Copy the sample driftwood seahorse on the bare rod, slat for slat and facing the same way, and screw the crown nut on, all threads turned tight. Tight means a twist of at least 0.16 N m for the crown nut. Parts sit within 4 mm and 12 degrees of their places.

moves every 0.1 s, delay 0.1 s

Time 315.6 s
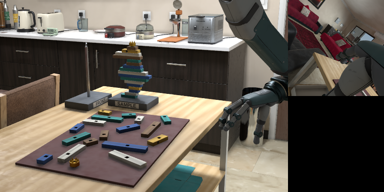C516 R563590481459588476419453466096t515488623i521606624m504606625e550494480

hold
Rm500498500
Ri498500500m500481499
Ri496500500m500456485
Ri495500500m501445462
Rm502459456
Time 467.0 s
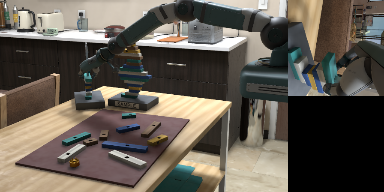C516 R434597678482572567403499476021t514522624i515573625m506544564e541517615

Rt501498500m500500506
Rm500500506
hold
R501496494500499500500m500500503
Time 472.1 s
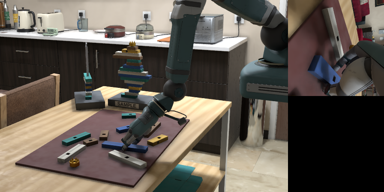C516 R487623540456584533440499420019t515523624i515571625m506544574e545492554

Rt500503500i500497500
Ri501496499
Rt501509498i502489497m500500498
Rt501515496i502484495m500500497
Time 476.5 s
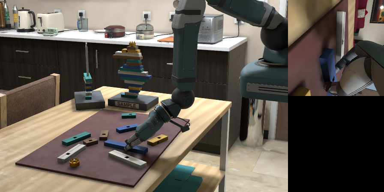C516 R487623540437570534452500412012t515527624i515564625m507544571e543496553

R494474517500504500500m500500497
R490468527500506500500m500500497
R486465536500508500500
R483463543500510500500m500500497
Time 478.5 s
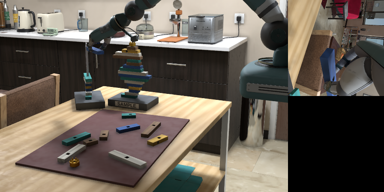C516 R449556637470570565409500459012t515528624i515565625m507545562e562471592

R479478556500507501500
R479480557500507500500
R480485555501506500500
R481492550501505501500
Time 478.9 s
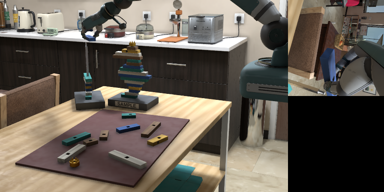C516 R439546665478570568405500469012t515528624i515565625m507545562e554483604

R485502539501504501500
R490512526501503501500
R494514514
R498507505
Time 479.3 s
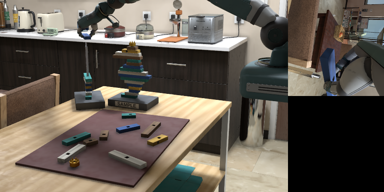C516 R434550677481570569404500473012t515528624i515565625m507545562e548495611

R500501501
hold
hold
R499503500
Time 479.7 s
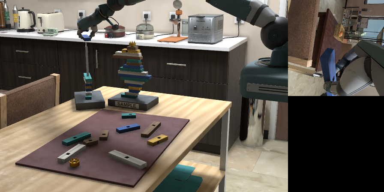C516 R434550678481570569404500473012t515528624i515565625m507545562e548495611

R499506501501500500500
R499510501
R500513500501500500500t501520494
R500515499
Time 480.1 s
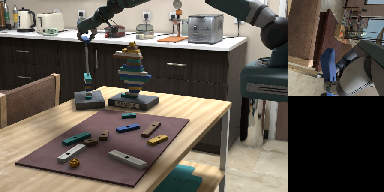C516 R434554678480569570404500473012t515528624i515565625m507545562e548496611

R500514500
R500513500
R500512500
R501508500500500500500
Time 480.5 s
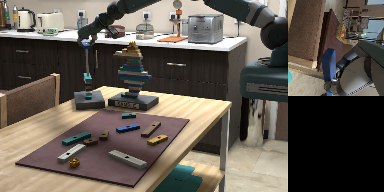C516 R434559678480569570404499473012t514528624i515565625m507545562e547498611

hold
hold
hold
R499520500
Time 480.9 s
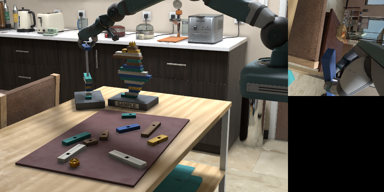C516 R434561678480569570404500473012t515528624i515565625m507545562e547498611

R499540500
R499549501
R500547500
R500547499
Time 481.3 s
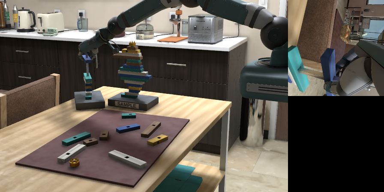C516 R434579678480569570404500473012t515528624i515565625m507545562e544506613

R500545500
R500530500
R500513500
R500504500
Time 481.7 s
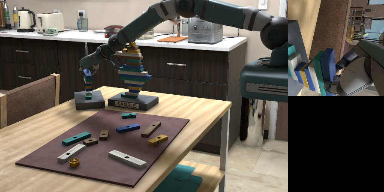C516 R434592678480569570404500473012t515528624i515565625m507545562e542514614

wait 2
Rt501510497i502490497
Rt501500500i500499500
Rt500498500i500502500
Rt500496500i500504500
Rt500493500i500508500m500499503
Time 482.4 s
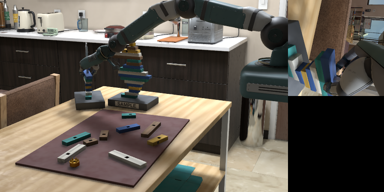C516 R434593678480569570404500473016t515525624i515567625m507545562e541514614

Rm500499506
Rt500497500i500504500
Rm499500506
Rm499500506
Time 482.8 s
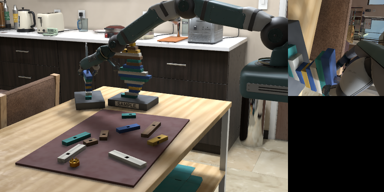C516 R434593678480569570404500473024t515520624i515574625m507544569e541514614

R500499500m500500505
R501496495m500500502
R504492485500499500500m500500502
R508488473499497500500
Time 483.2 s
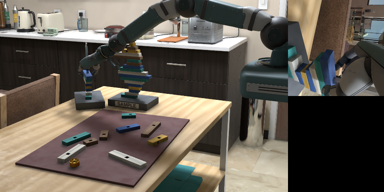C516 R435591675479569570404499472024t515520624i515574625m506544573e542511613

R511486464499497500500
R514486456498496500500
R516487449497496499500
R518489444497495499500
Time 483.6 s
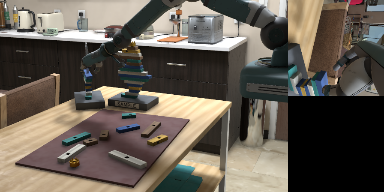C516 R441585656475570567406499466024t515520624i515574625m506544574e546495605

R518492443496495499500
R518495443495495498500
R518497442495495498500
R518499442495495498500
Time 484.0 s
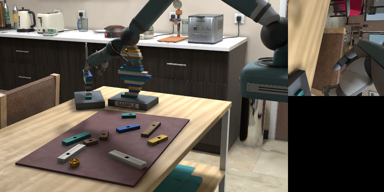C516 R449583631471574560409498459024t515520624i515574625m506544574e551482595

R519501442495495498500
R518503442494495498500
R518504441494495497500
R518506442495494497500
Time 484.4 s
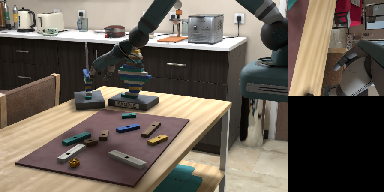C516 R456584609469579553412497454024t515520624i515574625m506544574e555477588

R518507442495494497500
R519509442494494497500
R518510442495494497500
R518511441495493496500
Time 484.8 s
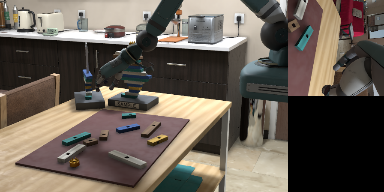C516 R465588581468584543417496445024t515520624i515574625m506544574e558472577

R518512442495493496500
R518513442495494496500
R519515442495494495500
R519517442495493495500
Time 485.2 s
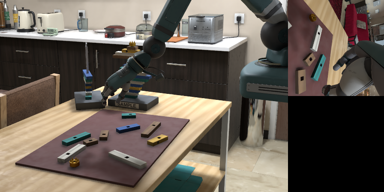C516 R474593557470589534422497437024t515520624i515574625m506544574e558472567

R518518443496493496500
R518520444496494496500
R518522445496494495500
R517525449496494495500
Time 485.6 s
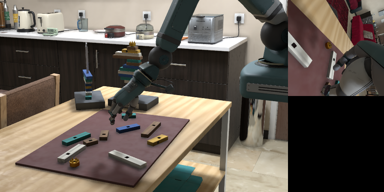C516 R481601536472592527428498431024t515520624i515574625m506544574e557475559

R514525456497495496500
R511525466498496497500
R508523477498498498500
R505517487
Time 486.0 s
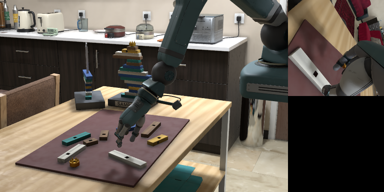C516 R486612519476594522432500426024t515520624i515574625m506544574e554482549

R502507494
R501501498
R501500499
hold
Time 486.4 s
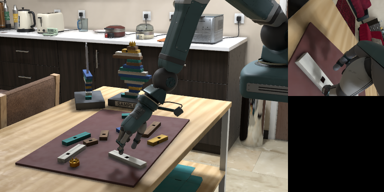C516 R487615517476595521433499426024t515520624i515574625m506544574e552486547

hold
hold
R501499500
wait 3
R500508501
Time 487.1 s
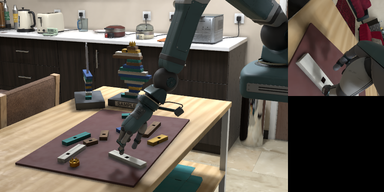C516 R487615517476595521433499426024t515520624i515574625m506544574e552486547

R500517501501499500500
R500519500
R500515500
R500509500
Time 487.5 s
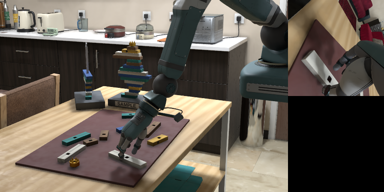C516 R487622517476595522433500425024t515520624i515574625m506544574e549491545

hold
hold
hold
Rt500505500i500495500
hold
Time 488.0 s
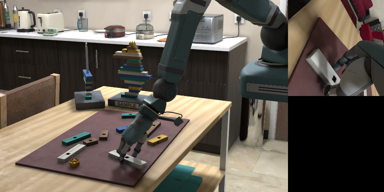C516 R487623517476595521433500425023t515520624i515574625m506544574e548492545

Ri500495500
Rt500504500i500496500
Rt501504499i501494499m500500499
Rt500502500i500498500m500500501
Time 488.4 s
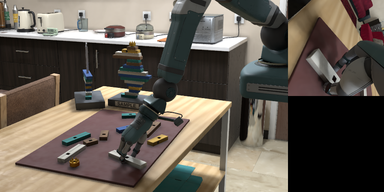C516 R487623517476595521433500425015t515526624i515568626m506544574e548492545

Rt500504499i500495499m500500499
Rt501508499i501491498m500500497
R501500500503495504500t501509498
R503501500508485512500m500500497
R504502500512479519500t500506499i500493499m500500497
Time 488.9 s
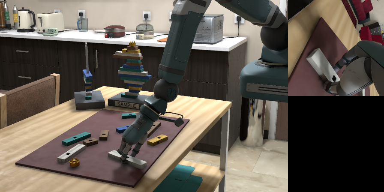C516 R487623517466591524441499419012t515527624i516566625m506544571e548492544

R505503500514477524500t500504499i500494499m500500497
R505503500511482521500t500503499i500495499m500500497
R503501500506492511500t500502500i501497499m500500497
Rt500502500i501498499m500500499
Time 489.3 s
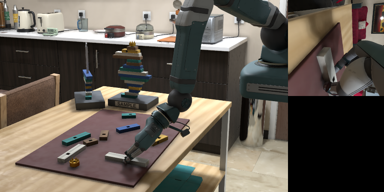C516 R488624517438574524463500407013t515526624i515565625m506544568e547496542

R500500500500500500500t500502500i500499500m500500502
Rt500502500m500500503
R498495503500501500500t500507499i500494499m500500503
R495486508500502500500t501513496i502487496m500500501
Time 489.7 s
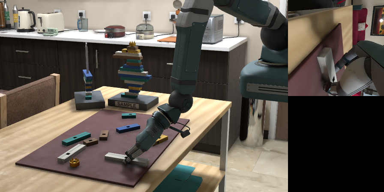C516 R487623517437574525463500407013t515526625i515566626m507544569e547496542

R490478517500504500500t502520494i503480493m500501498
R485473526500506500500t502520494i503480493m500500497
R479471534500508500500t502521494i503480493m500500497
R476470541500510500500m500500497
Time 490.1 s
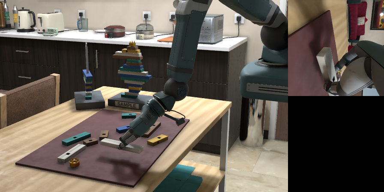C516 R482613526439574529457500410011t515528624i515565625m507544567e549489547

R474470546500511500500m500500497
R474471548500511500500
R475472549500510500500m500501498
R475473550500510500500
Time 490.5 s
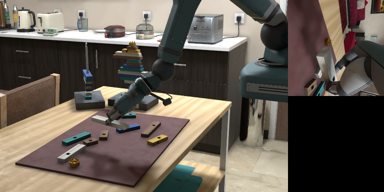C516 R470599548445574539442499419011t515528624i515565625m507544564e553479562

R475473550500510500500
R476474551500510500500
R477474552500510500500
R478474552501510500500
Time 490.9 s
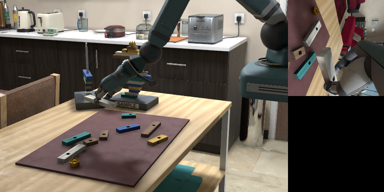C516 R460588569452574547430500429012t515528624i515565625m507545563e555475571

R479474552501509500500
R480475553500509500500
R480475553500509501500
R481475554500509501500
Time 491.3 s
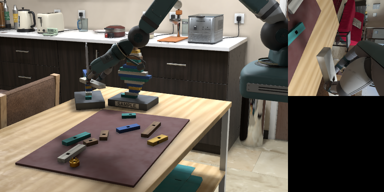C516 R452578589458574552422500438012t515528624i515565625m507545563e556474578

R483476554500509500500
R484476554500508500500
R485476555501508500500
R486477555501508500500
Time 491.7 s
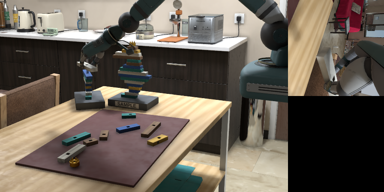C516 R444568612465574557414500448012t515528624i515565625m507545563e557474585

R487478555500508501500
R488478556500508501500
R489478557500508500500
R490478557500508500500
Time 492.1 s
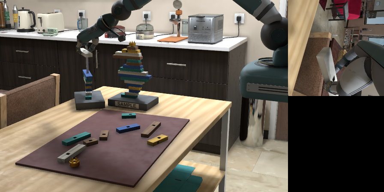C516 R439558636473574561409500459012t515528624i515565625m507545563e555478593

R492480557501507501500
R494482557501507501500
R495485555500507500500t501520493
R496490551500506500500
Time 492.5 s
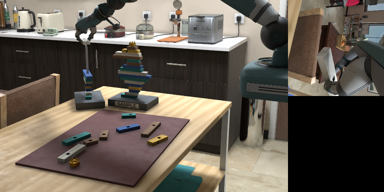C516 R435549661480574564405500470012t515528624i515565625m507545563e551485602

R497497541501505501500
R499505530501504501500
R500507518
R500504508
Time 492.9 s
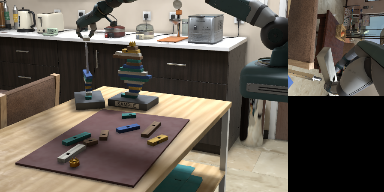C516 R434549676484574565403500476012t515528624i515565625m507545563e548496610

hold
hold
R500502501499501500500
R500506501498502501500
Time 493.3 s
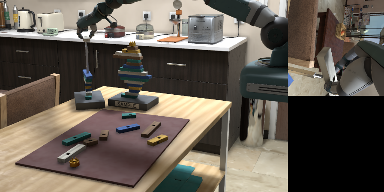C516 R434550678484574565403499477012t515528624i515565625m507545563e547498612

R500510501
R500512500
R500514500
R500514500
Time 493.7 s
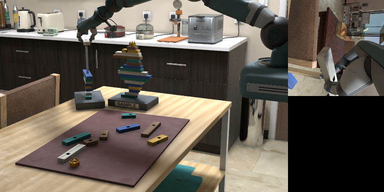C516 R434555678485575564402498478012t515528624i515565625m507545563e547499612

R500514500
R501512500
R500507500
hold
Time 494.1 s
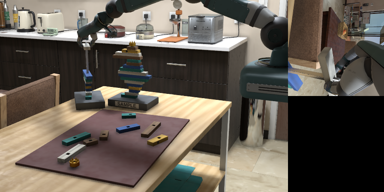C516 R434560678484575564402498478012t515528624i515565625m507545563e546500612

R500501500
hold
R500503500
R500517500
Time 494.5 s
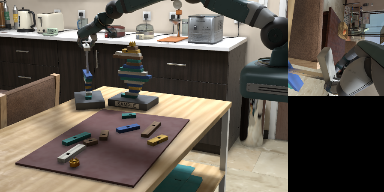C516 R434561678484575564402498478012t515528624i515565625m507545563e546500612

R500534500
R500541500
R500542500
R500541500500500500500
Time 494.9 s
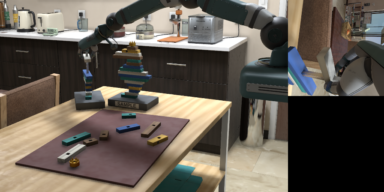C516 R434577678485575564402499478012t515528624i515565625m507545563e544507614

R500539500
R500526500
R500512500
hold
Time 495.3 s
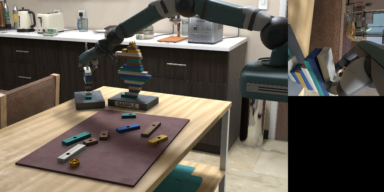C516 R434589678485575564402499478012t515528624i515565625m507545563e542513614

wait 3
Rt501510497i502490497
Rt500499500i500499500
Rt500498500i500502500
Rt500496500i500504500
Rt500492500i500509500m500500502
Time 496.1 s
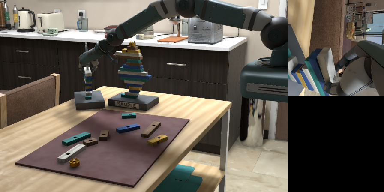C516 R434589678485575564402499478015t514525624i515567625m507545563e542514615

Rt501492500i500509500m500499507
Rt501495500i500506500m500498508
Rm500499507
Rm500500505
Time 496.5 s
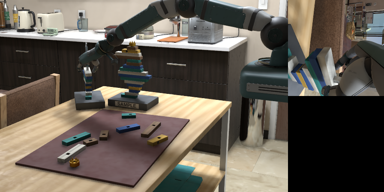C516 R434589678485575564402499478026t515518624i515576625m507543571e542514615

hold
hold
hold
R502496494
R504491483499499500500
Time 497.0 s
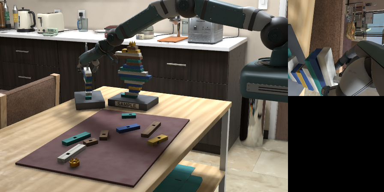C516 R434589678485575564402499478027t515518624i515576625m507544574e542514615

R506487471498498500500
R507484461497498501500
R507484451495498501500
R507486443492499501500
